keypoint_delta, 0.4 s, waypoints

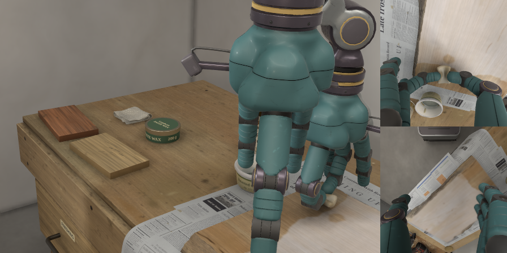R 116 365 616, 0 100 0, 17 0 99, 202, tips 0 -119 232, 37 116 235, 0 116 235, -37 116 235. L 279 540 895, 1 100 0, -59 0 -80, 16, tips 0 24 207, 37 -135 228, 0 -20 209, -37 -129 230. Camera 598, 1 40 92, 100 -3 0

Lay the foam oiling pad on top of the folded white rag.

R500500500500500500500500500 L500463500503500503498501496t500499501i500484489m500500501r500477488
